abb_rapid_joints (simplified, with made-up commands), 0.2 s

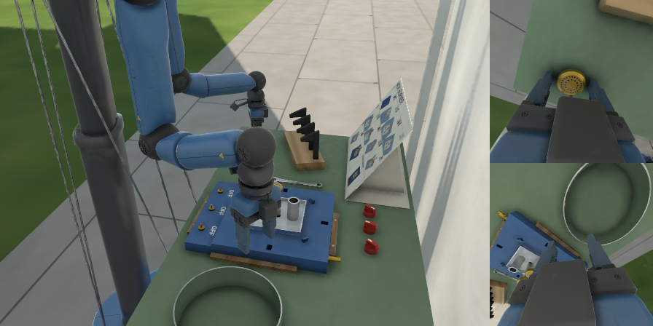R joints 48 -7 120 0 -113 8, 279 -440 180, 0 0 -100, -83 -56 0, 61. L joints 24 -3 87 0 -84 -24, 381 350 18, 0 0 -100, 0 -100 0, 72. Torso joints 831. Base. Camera 193 -1091 768, 8 85 -52, 99 -11 -1
T_ROB_R: MoveAbsJ [48.4,-6.9,120.4,-0.2,-113.3,7.6], v10, fine, tool0;
T_ROB_R: g_MoveTo 60.6;
T_ROB_L: MoveAbsJ [24.1,-3.0,87.1,0.1,-84.1,-24.3], v10, fine, tool0;
T_ROB_L: g_MoveTo 71.8;
Set_torso [831.3];
Set_base [0.0,0.0,0.0];

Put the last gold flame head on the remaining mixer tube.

T_ROB_L: MoveAbsJ [24.1,-3.0,87.0,0.1,-84.1,-23.8], v10, fine, tool0;
T_ROB_L: g_MoveTo 37.8;
Set_base [0.0,-0.1,0.0];
